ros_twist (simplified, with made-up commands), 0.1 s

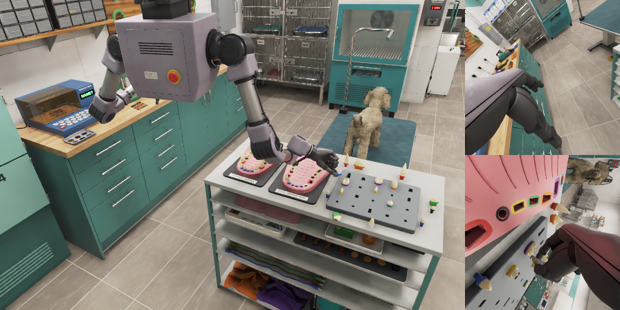R 296 -577 85, -40 -78 -48, 91 -32 -25, 3, tips 15 33 124, 21 57 126, 5 45 66, -12 42 59, -28 39 53. L 444 380 298, 0 0 -100, -100 0 0, 96, tips 15 12 123, 26 -105 124, 5 -106 125, -16 -106 122, -40 -102 103. Base. Camera -958 -610 922, 79 33 -52, 36 -93 -5

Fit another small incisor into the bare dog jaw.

right_twist: {linear: {x: -0.046, y: -0.009, z: 0.024}, angular: {x: -0.48, y: 0.85, z: 0.78}}
right_gripper: {position: 0.001}
right_thumb: {thumb_x: 0.003, thumb_y: -0.010, thumb_z: 0.009}
right_index: {index_x: 0.000, index_y: 0.000, index_z: 0.000}
right_middle: {middle_x: 0.000, middle_y: 0.000, middle_z: 0.000}
right_ring: {ring_x: 0.000, ring_y: 0.000, ring_z: 0.000}
right_little: {little_x: 0.000, little_y: 0.000, little_z: 0.000}
left_twist: {linear: {x: 0.000, y: 0.000, z: 0.000}, angular: {x: 0.00, y: 0.00, z: 0.00}}
left_gripper: {position: 0.096}
left_thumb: {thumb_x: 0.000, thumb_y: 0.000, thumb_z: 0.000}
left_index: {index_x: 0.000, index_y: 0.000, index_z: 0.000}
left_middle: {middle_x: 0.000, middle_y: 0.000, middle_z: 0.000}
left_ring: {ring_x: 0.000, ring_y: 0.000, ring_z: 0.000}
left_little: {little_x: 0.000, little_y: 0.000, little_z: 0.000}
cmd_vel: {linear: {x: 0.000, y: 0.000}, angular: {z: 0.00}}
